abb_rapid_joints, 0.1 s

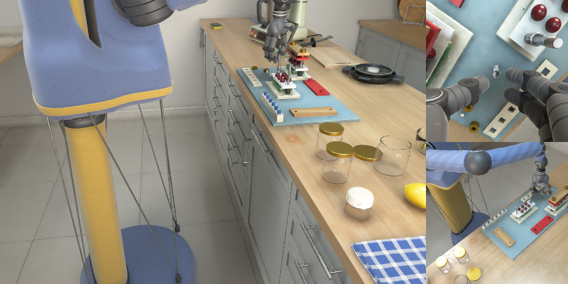R joints 108 6 -113 91 -69 17 -21, 764 118 1043, 0 0 -100, -96 -27 1, 21, tips 0 -22 177, 15 21 178, -15 21 178. Torso joints 777. Base. Camera -205 -1273 1518, 37 79 -48, 91 -42 0
MoveAbsJ [107.7,6.4,-113.2,91.2,-68.7,17.1,-21.2], vmax, fine, tool0;
g_MoveTo 20.5;
Set_thumb [0.0,-22.2,177.0];
Set_index [15.2,20.7,178.0];
Set_middle [-15.2,21.1,178.1];
Set_torso [777.2];
Set_base [0.0,0.0,0.0];

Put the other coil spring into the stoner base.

MoveAbsJ [105.5,5.6,-114.4,90.4,-67.0,14.7,-21.0], vmax, fine, tool0;
g_MoveTo 21.1;
Set_thumb [0.0,-22.3,177.0];
Set_index [15.2,21.1,177.9];
Set_middle [-15.2,21.0,178.1];
Set_base [0.0,0.1,0.0];
